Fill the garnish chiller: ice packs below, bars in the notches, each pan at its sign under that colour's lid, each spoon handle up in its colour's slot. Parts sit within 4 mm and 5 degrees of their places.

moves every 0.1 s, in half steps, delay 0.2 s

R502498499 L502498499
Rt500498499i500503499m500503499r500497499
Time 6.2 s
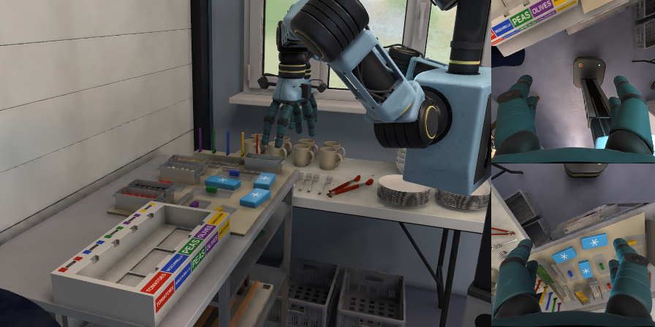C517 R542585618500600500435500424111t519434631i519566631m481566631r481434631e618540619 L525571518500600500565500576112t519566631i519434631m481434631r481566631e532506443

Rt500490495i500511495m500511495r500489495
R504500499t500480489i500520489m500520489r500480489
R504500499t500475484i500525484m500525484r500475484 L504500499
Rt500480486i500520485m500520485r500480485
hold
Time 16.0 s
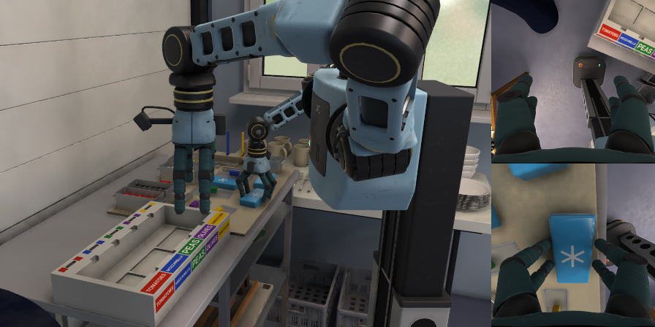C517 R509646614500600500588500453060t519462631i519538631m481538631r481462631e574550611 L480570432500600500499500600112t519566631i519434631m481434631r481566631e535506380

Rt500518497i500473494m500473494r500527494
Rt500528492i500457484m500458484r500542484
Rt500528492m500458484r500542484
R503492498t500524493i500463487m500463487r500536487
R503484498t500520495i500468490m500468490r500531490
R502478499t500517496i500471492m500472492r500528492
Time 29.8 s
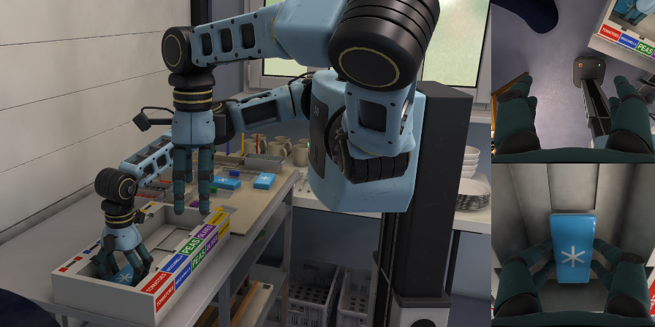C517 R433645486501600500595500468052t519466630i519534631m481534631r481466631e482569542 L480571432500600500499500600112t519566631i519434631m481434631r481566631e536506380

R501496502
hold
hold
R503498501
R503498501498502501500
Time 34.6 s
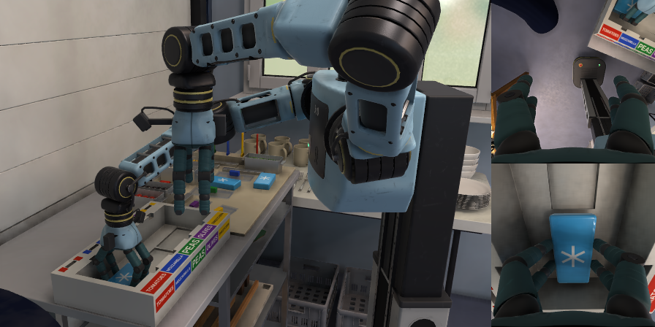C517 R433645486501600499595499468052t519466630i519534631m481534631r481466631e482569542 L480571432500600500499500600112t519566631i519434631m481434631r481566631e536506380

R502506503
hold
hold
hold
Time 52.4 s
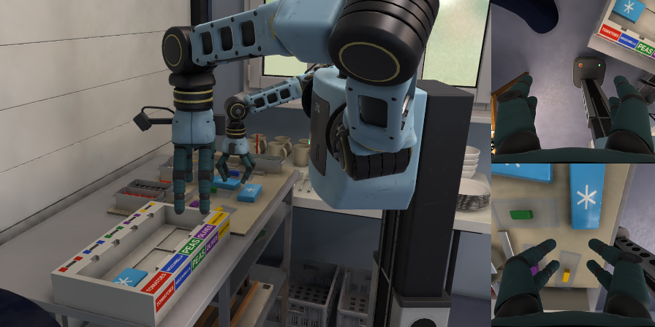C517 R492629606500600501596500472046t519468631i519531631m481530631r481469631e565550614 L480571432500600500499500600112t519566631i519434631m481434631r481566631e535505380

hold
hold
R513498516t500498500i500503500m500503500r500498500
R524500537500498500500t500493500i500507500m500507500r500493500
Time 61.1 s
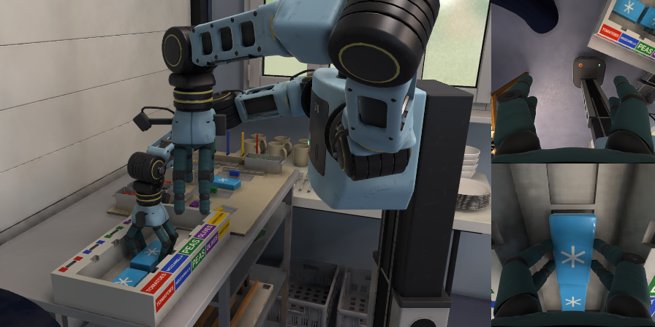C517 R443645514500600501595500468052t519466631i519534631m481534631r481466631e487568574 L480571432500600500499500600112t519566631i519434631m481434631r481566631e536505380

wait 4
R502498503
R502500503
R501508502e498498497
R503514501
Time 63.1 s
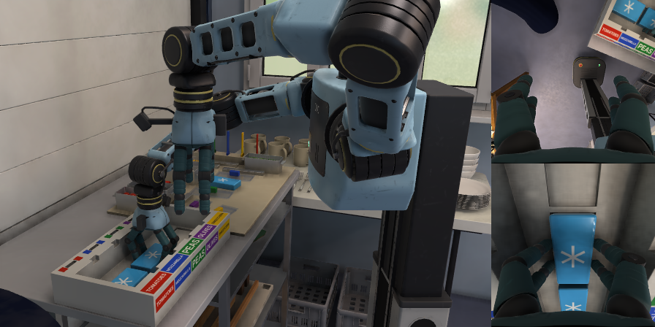C517 R444647515500600500595500468056t519464631i519536631m481536631r481463631e487568574 L480571432500600500499500600112t519566631i519434631m481434631r481566631e536506380

R510422529500492500500t500498500i500502500m500502500r500498500
R517408558500482500500
R527416592500470500500
R536434620500462500500
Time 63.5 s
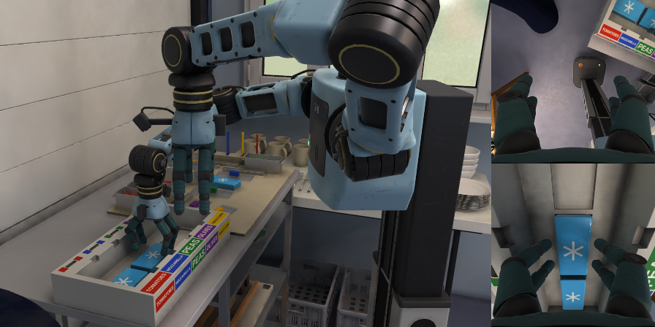C517 R444639517500600501595500470060t519462631i519538631m481538631r481462631e487565576 L480571432500600500499500600112t519566631i519434631m481434631r481566631e536506380

R539454637499458498500
R543470646499454498500
R542482649499452498500
R545490650500452500500
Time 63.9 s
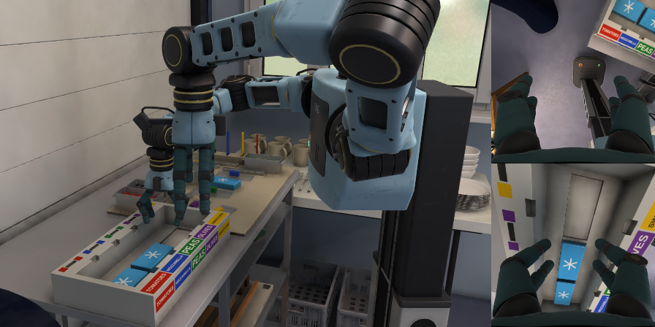C517 R449629535500600500599500489061t519461631i519539631m481539631r481461631e495559591 L480571432500600500499500600112t519566631i519434631m481434631r481566631e536506380

R545498650502452499500
R545502650502452499500
R544504648502452499500
R544506648502452499500
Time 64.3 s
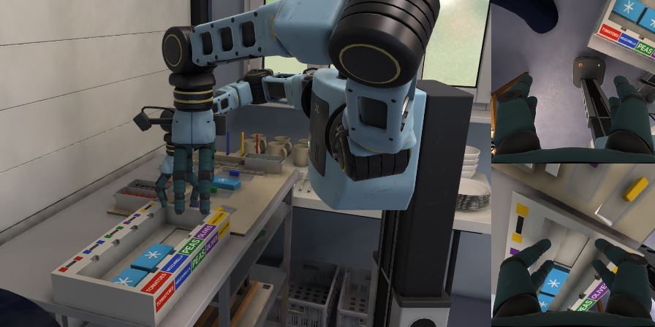C517 R456627559499600499599501515061t519461631i519539631m481539631r481461631e512557606 L480570432500600500499500600112t519566631i519434631m481434631r481566631e536506380

R544508648502452499500
R544510648502452499500
R543510646502452499500
R543510646502454499500
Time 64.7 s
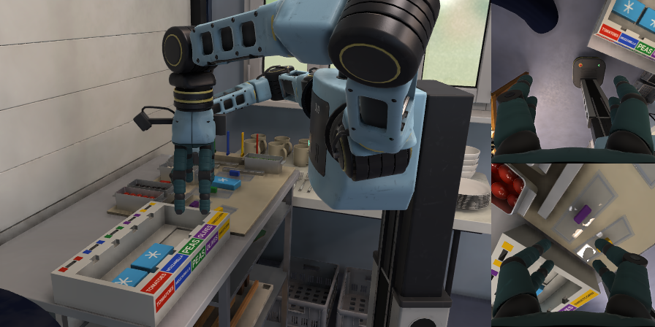C517 R462629582500600499591500540061t519461631i519539631m481539631r481461631e528555613 L480570432500600500499500600112t519566631i519434631m481434631r481566631e536506380

R545510645502452499500
R544510648501452502500
R544510648501452502500
R544512648501452502500
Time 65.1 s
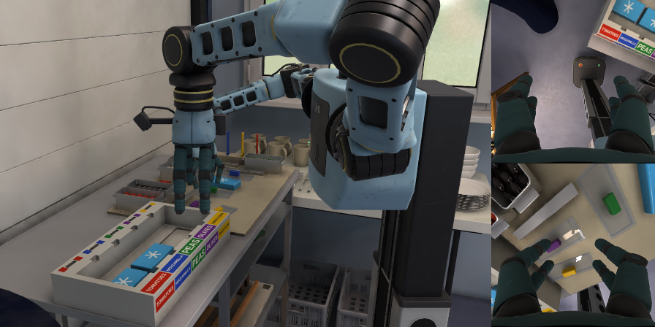C517 R469631606501600499578500562061t519461631i519539631m481539631r481461631e540553616 L480570432500600500499500600112t519566631i519434631m481434631r481566631e536506380

R544514644503454501500
R542518637503454501500
R538524623503460501500
R531528606503464501500
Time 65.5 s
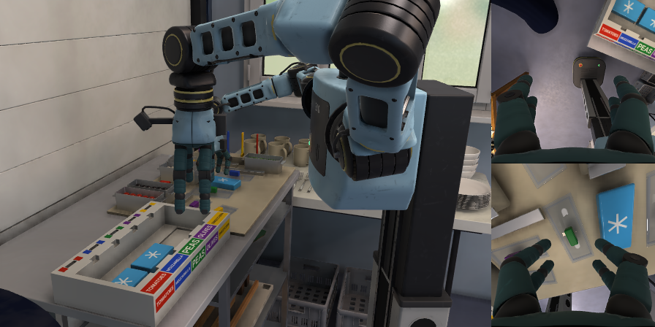C517 R475633629500600499560501580062t519461631i519539631m481539631r481461631e546552616 L480570432500600500499500600112t519566631i519434631m481434631r481566631e536506380

R524532577503474501500
R517530551503482501500
R509522525
R505512511
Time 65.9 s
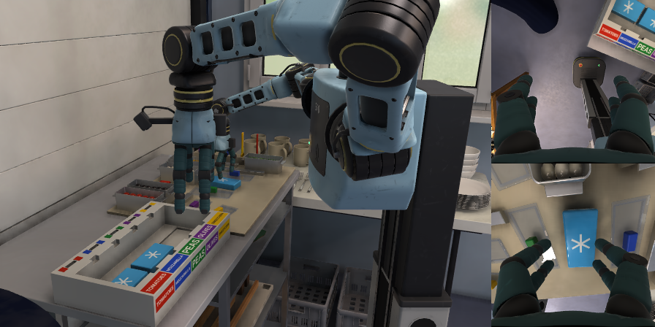C517 R480638645500600499544501590062t519461631i519539631m481539631r481461631e544553616 L480570432500600500499500600112t519566631i519434631m481434631r481566631e536506380

R502504503500498500500
R502500499
hold
hold
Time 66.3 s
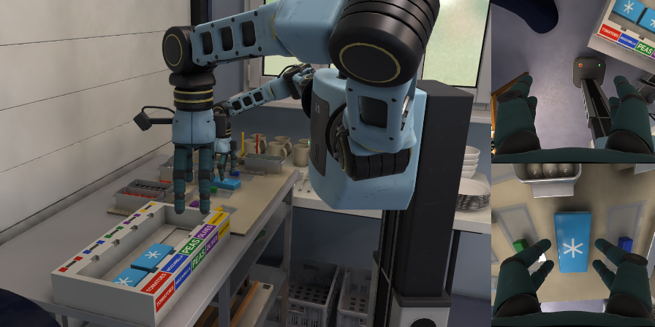C517 R480640648500600500541500591062t519461631i519539631m481539631r481461631e543554616 L480570432500600500499500600112t519566631i519434631m481434631r481566631e536506380

hold
hold
hold
R501498494
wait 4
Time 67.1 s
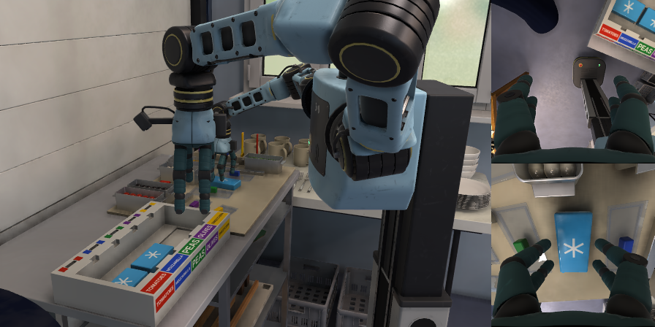C517 R480640648500600500541500591062t519461631i519539631m481539631r481461631e543554616 L480570432500600500499500600112t519566631i519434631m481434631r481566631e536506380

R503500498
R504502499
R504512499
R503522498
R503530498
R502532499
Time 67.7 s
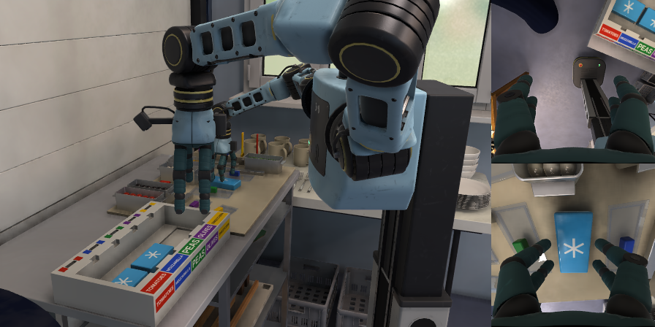C517 R480641648500600500541500591062t519461631i519539631m481539631r481461631e542554616 L480570432500600500499500600112t519566631i519434631m481434631r481566631e536506380

R502524499
R502514499
hold
hold
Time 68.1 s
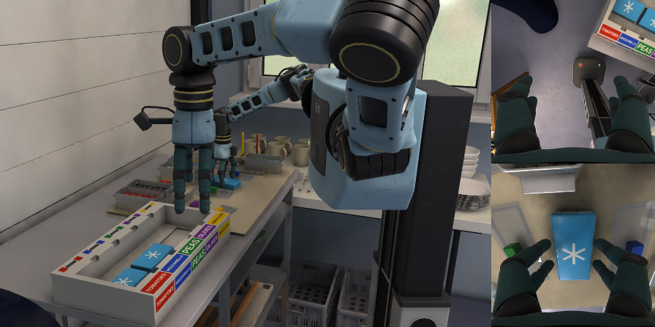C517 R480646647500600499541500591062t519461631i519539631m481539631r481461631e540555616 L480570432500600500499500600112t519566631i519434631m481434631r481566631e536506380

hold
Rt500505500i500495500m500495500r500505500
hold
Rt500505500i500495500r500505500
Rt500505499i500492499m500492499r500508499
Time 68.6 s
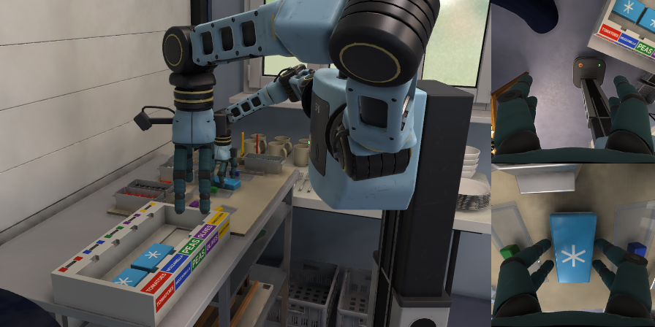C517 R481647648500600500541500591061t519462631i519539631m481539631r481461631e540555616 L480570432500600500499500600112t519566631i519434631m481434631r481566631e536506380

Rt500518497i500473494m500473494r500527494
Rt500528491i500457484m500458484r500542484
R501494497t500527492i500459485r500540485
R502488496t500522494i500465488m500465488r500534489
R502480496t500518496i500470492m500470492r500528492
R503476498t500515497i500475494m500475494r500524494
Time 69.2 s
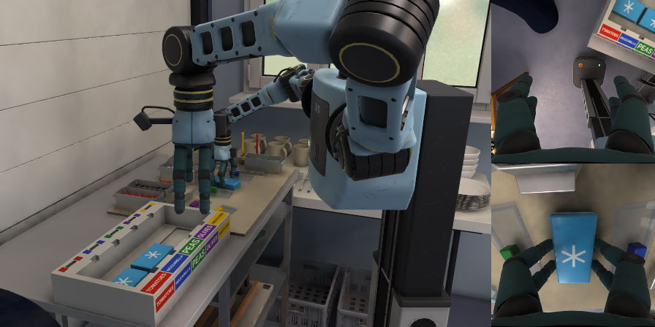C517 R480647648500600500541500591051t519467630i519534631m481534631r481467631e540555616 L480570432500600500499500600112t519566631i519434631m481434631r481566631e536506380

R502478499t500513498i500477495m500478495r500521495
R502484499t500512498i500479495m500479495r500519496
Ri500480496m500480496
Rt500512498r500519496
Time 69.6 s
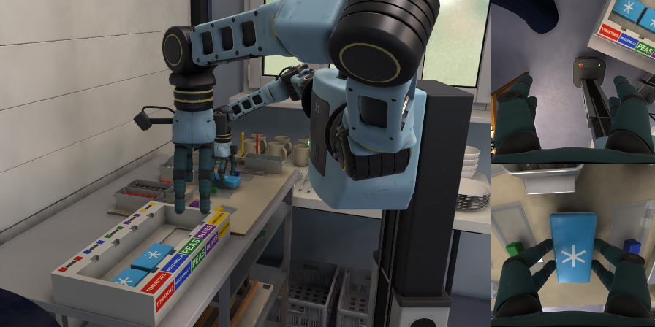C517 R481644648500600500541500591052t519466631i519535631m481535631r481466631e541554616 L480570432500600500499500600112t519566631i519434631m481434631r481566631e536506380

hold
hold
R502472496
R502446496
R502408499
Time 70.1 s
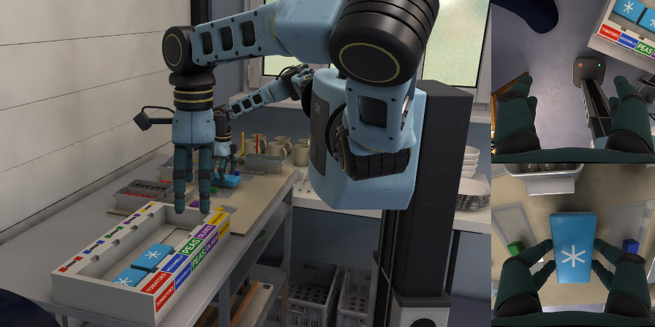C517 R481643648500600500541500591052t519466631i519535631m481535631r481466631e542554616 L480570432500600500499500600112t519566631i519434631m481434631r481566631e536506380

R501384494
R496378476500508500500
R490390452500520500500
R482424421500532500500
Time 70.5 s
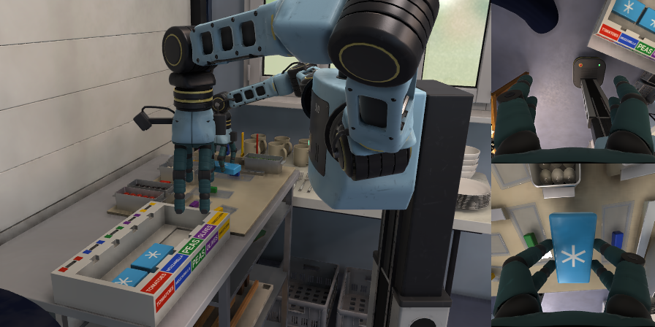C517 R480630647500600500541500591052t519466631i519535631m481535631r481466631e546552616 L480570432500600500499500600112t519566631i519434631m481434631r481566631e536506380

R475456397500542500500
R471482383500548500500
R471492375500550500500
R469496372500550500500
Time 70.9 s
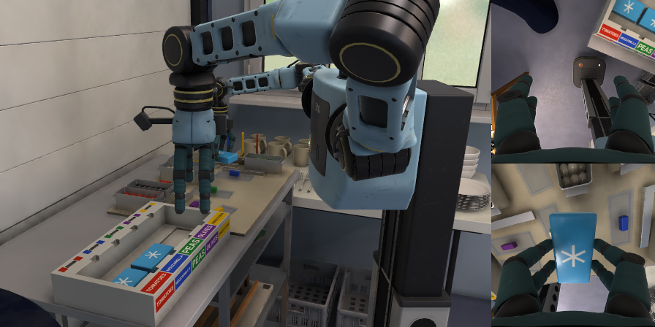C517 R477618635500600500556500583052t519466631i519535631m481535631r481466631e550550616 L480570432500600500499500600112t519566631i519434631m481434631r481566631e535506380

R471498371500552500500
R471498371500552500500
R470498374500552500500
R470498374498550501500
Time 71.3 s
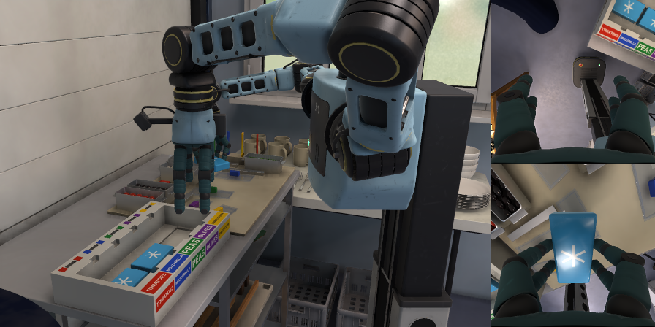C517 R472618616500600501577499564052t519466631i519535631m481535631r481466631e548550616 L480570432500600500499500600112t519566631i519434631m481434631r481566631e535506380

R470498374498550501500
R470498374498552501500
R470498374498552501500
R472496373498552501500e424516485
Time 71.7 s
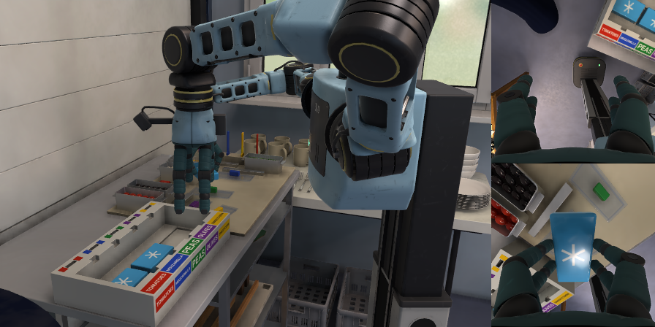C517 R467618596500600501591500540052t519466631i519535631m481535631r481466631e541552616 L480570432500600500499500600112t519566631i519434631m481434631r481566631e536506380

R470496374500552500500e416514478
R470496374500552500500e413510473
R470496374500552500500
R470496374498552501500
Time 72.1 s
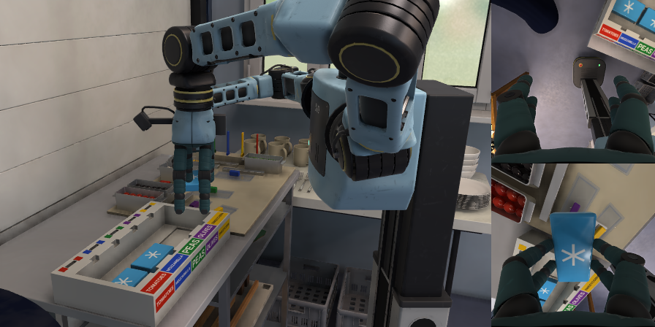C517 R462618576500600501599500513052t519466631i519535631m481535631r481466631e530555614 L480570432500600500499500600112t519566631i519434631m481434631r481566631e536506380

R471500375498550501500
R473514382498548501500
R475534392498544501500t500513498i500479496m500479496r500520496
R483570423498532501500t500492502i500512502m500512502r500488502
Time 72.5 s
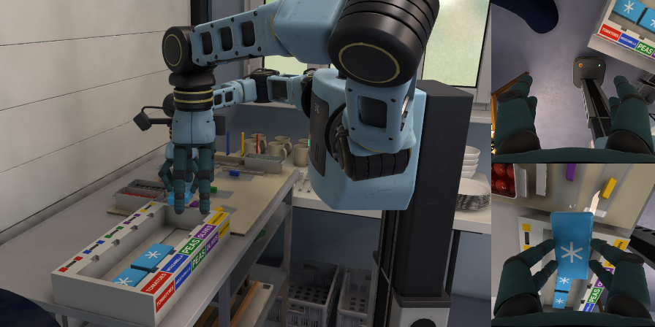C517 R457618557500600501599500485036t519473630i519526630m481526630r481475629e516557608 L480570432500600500499500600112t519566631i519434631m481434631r481566631e536506380

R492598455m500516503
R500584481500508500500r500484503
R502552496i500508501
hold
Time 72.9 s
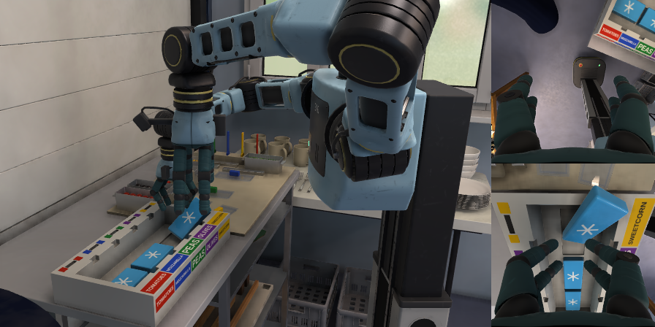C517 R454629545501600500595499469042t519470631i519528630m481528630r481472630e505562600 L480571432500600500499500600112t519566631i519434631m481434631r481566631e536506380

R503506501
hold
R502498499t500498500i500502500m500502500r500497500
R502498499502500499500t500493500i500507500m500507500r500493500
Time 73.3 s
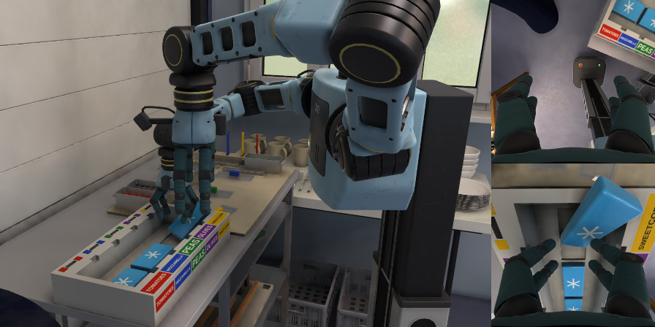C517 R454633544501600500595499468048t519468631i519532631m481532631r481468631e505564599 L480570432500600500499500600112t519566631i519434631m481434631r481566631e536506380

R502498499503502501500t500493500
R503500501507506500500
R504500499513508498500
R505500497519512497500
R505500497526516495500
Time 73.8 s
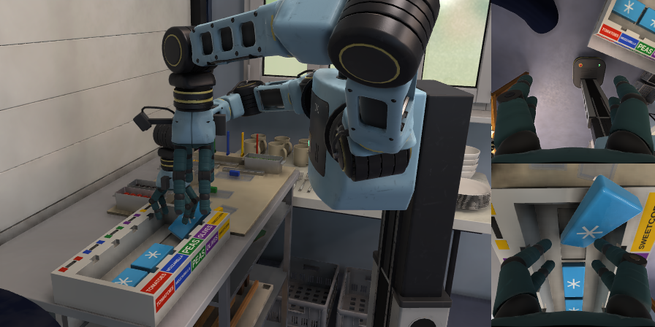C517 R454633544501600502594500467060t519461631i519538631m481538631r481462631e504564599 L480571432500600500499500600112t519566631i519434631m481434631r481566631e536506380

R506502494533522495500
R506502494539524494500
R506504494539524494500
R506504494534522494500
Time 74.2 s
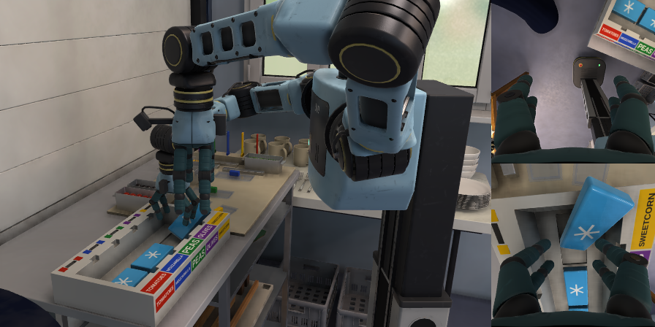C517 R454634544504599514591502459062t519461631i519539631m481539631r481461631e500565595 L480570432500600500499500600112t519566631i519434631m481434631r481566631e536506380

R505504497528518496500
R505504497527516497500
R505506497528518496500
R504510495534522494500e466504441
